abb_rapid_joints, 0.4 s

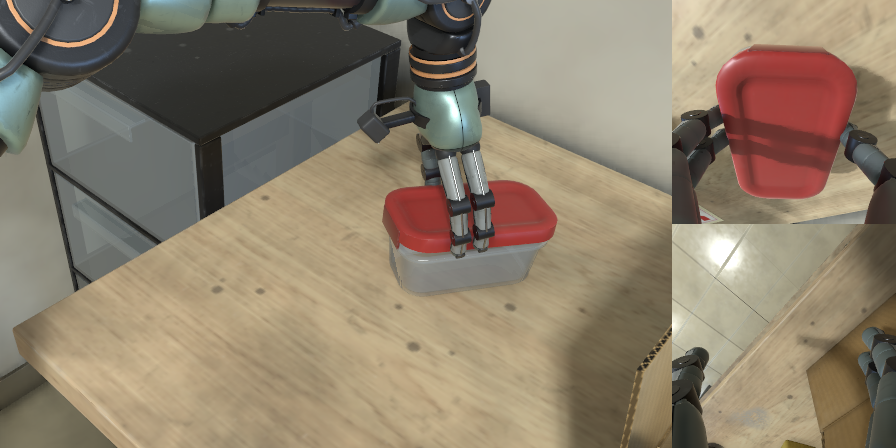R joints 105 -24 10 6 -114 -65, 623 18 151, 0 0 -100, 0 100 0, 126, tips 0 -75 146, 12 74 147, -12 74 147. L joints -38 136 54 -26 72 74, 561 595 80, 17 -5 -98, -16 98 -8, 91, tips 0 55 146, 12 -53 147, -12 -53 147. Torso joints 452. Camera 382 -16 548, 8 78 -62, 100 -6 5
T_ROB_R: MoveAbsJ [105.1,-23.5,10.0,6.5,-113.7,-64.6], vmax, fine, tool0;
T_ROB_R: g_MoveTo 126.1;
T_ROB_R: Set_thumb [0.0,-74.9,145.6];
T_ROB_R: Set_index [11.5,73.6,146.7];
T_ROB_R: Set_middle [-11.5,73.6,146.7];
T_ROB_L: MoveAbsJ [-38.4,136.0,54.2,-26.5,71.9,73.5], vmax, fine, tool0;
T_ROB_L: g_MoveTo 90.8;
T_ROB_L: Set_thumb [0.0,54.7,145.9];
T_ROB_L: Set_index [11.5,-53.3,147.0];
T_ROB_L: Set_middle [-11.5,-53.0,147.0];
Set_torso [452.3];

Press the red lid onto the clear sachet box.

T_ROB_R: MoveAbsJ [105.1,-23.5,10.1,6.5,-113.8,-64.6], vmax, fine, tool0;
T_ROB_L: MoveAbsJ [-35.2,135.1,59.3,-29.7,69.7,76.2], vmax, fine, tool0;
T_ROB_L: g_MoveTo 76.0;
T_ROB_L: Set_thumb [0.0,16.7,140.7];
T_ROB_L: Set_index [11.5,-22.2,144.2];
T_ROB_L: Set_middle [-11.5,-22.8,144.3];
